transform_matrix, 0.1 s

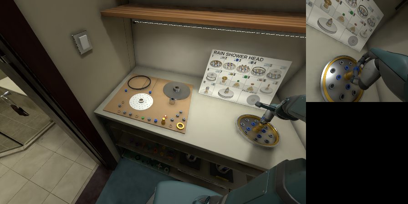R 490 -253 93, 2 -1 -100, 84 -54 2, 4, tips 18 33 106, 19 59 108, 6 44 64. Base. Camera 18 193 581, 68 17 -72, 24 -97 0
matrix: 0.541 0.841 0.022 0.490 0.841 -0.541 -0.006 -0.253 0.007 0.022 -1.000 0.093; gripper: 0.004; thumb: 0.018 0.033 0.106; index: 0.019 0.059 0.108; middle: 0.006 0.044 0.064
base: 0.000 0.000 0.000

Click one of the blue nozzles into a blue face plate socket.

matrix: 0.591 0.806 0.024 0.497 0.806 -0.591 -0.016 -0.301 0.002 0.028 -1.000 0.098; gripper: 0.000; thumb: 0.018 0.035 0.105; index: 0.019 0.055 0.106
